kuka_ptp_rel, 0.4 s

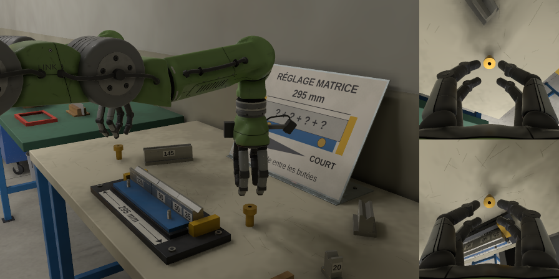R joints -6 15 59 21 142 116 -93, 602 -143 94, 0 0 -100, -50 -87 0, 30, tips 18 -23 147, 18 22 147, -18 22 147, -18 -23 147. L joints 26 11 58 28 40 -119 44, 543 418 88, 0 0 -100, -87 -49 0, 30, tips 19 23 147, 18 -23 146, -18 -23 146, -18 23 146. Torso joints 798. Base. Camera 80 -773 441, 53 79 -29, 83 -56 -1

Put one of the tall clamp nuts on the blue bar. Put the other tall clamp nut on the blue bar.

R: PTP_REL {A1 0.14, A2 0.66, A3 -0.66, A4 -0.37, A5 0.09, A6 -0.26, A7 -0.25}
R: GRIP(29.9)
L: PTP_REL {A1 -0.04, A2 0.17, A3 -0.16, A4 -0.09, A5 -0.06, A6 0.07, A7 0.00}
L: GRIP(29.7)
